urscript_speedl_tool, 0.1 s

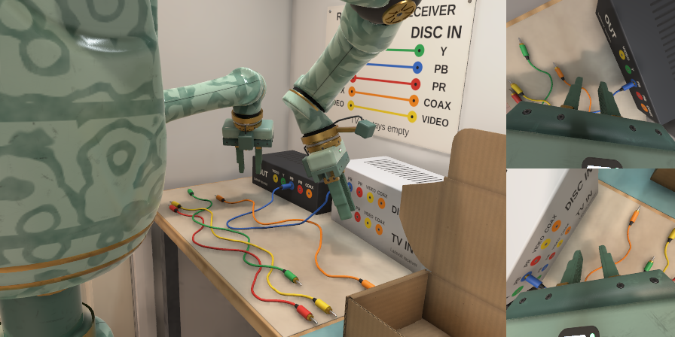R 174 294 765, 36 92 -14, -34 -1 -94, 31. L -4 292 1031, 5 94 33, 99 0 -14, 29. Base. Camera 384, 0 28 96, 100 -1 0

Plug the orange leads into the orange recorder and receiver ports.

speedl(in_tool([0.056, 0.147, 0.106, -0.42, 0.04, 0.99]), a=5) # right
rq_move(184) # right
speedl(in_tool([-0.017, -0.104, 0.057, 0.35, 0.00, -1.06]), a=5) # left
rq_move(180) # left
set_base([0.000, 0.000, 0.00])
